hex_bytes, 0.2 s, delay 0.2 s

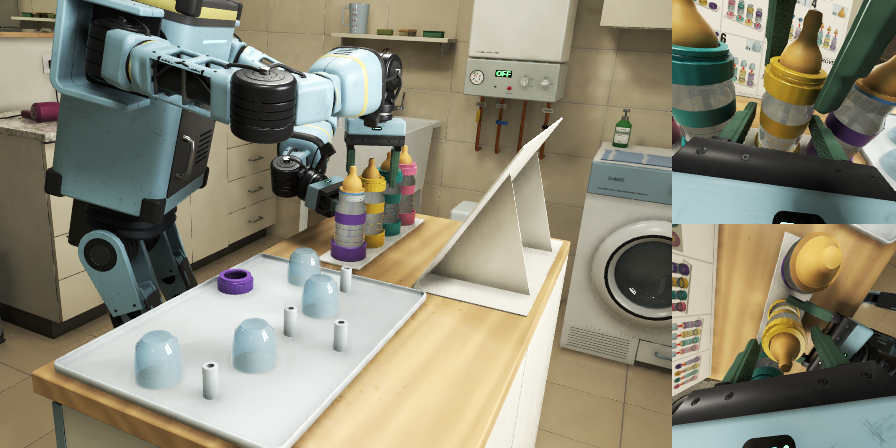R 83 279 1154, 0 100 0, -100 0 -8, 72. L 83 339 1153, 84 17 -52, -52 1 -85, 74. Base. Camera 416, 1 31 95, 100 -5 0

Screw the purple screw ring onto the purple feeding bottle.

84083B66D7FE80079E5987FE80F697800800800545800800800
